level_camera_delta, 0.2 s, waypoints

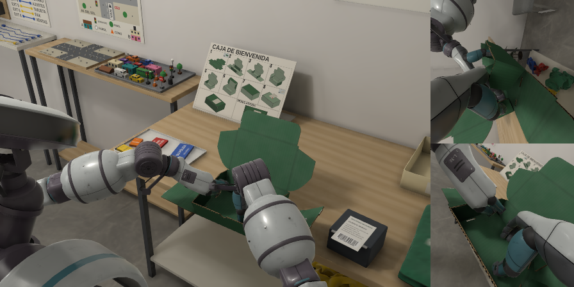R 71 875 1017, -1 100 1, 10 0 100, 68, tips 21 14 153, 29 101 155, 6 102 154. L -8 850 1128, 49 58 65, -80 1 60, 0, tips 19 -50 152, 30 -67 154, 6 -67 154. Base. Camera 898, -1 52 85, 100 1 0

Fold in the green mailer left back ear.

R502509500497500500503t500500500i499501500m500505501 L498512498500500501500t506477491i499513495m501508496 B500500500
